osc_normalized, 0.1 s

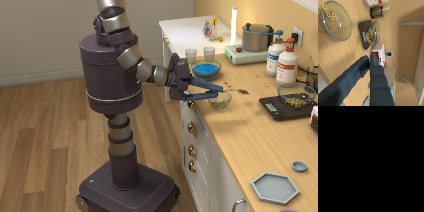R 662 -114 132, 75 58 -33, 23 23 94, 3. Camera 1255 -1300 831, -52 69 -50, 82 57 -5

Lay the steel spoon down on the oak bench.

[-0.034, -0.143, -0.071, 0.062, -0.092, -0.052, 1.00]
